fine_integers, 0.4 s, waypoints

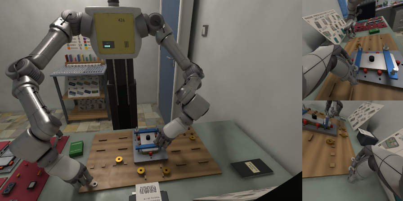R 688 -131 17, -14 15 -98, 50 86 6, 3, tips 17 36 122, 19 64 124, 7 47 71, -11 44 63. L 582 193 68, -24 -20 -95, -53 85 -4, 15, tips 16 -29 122, 18 -73 124, 7 -47 80, -11 -43 71. Base. Camera 1088 63 544, -88 14 -45, 15 99 1
68813,-13073,1687,-7660,-28671,-1609,335,1724,3600,12250,1874,6413,12400,713,4698,7124,-1063,4428,6318,58202,19317,6766,7719,-27353,1853,1454,1613,-2909,12237,1788,-7251,12377,659,-4715,8001,-1088,-4349,7082,0,0,0

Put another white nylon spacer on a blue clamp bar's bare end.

68601,-12851,3259,-7660,-28671,-1602,0,1823,4535,11940,2011,5561,12030,713,4797,6866,-1063,4533,6108,60720,21026,7144,11484,-26650,1448,1478,1641,-2896,12240,1788,-7217,12371,657,-4728,8024,-1090,-4358,7053,2,-3,-2
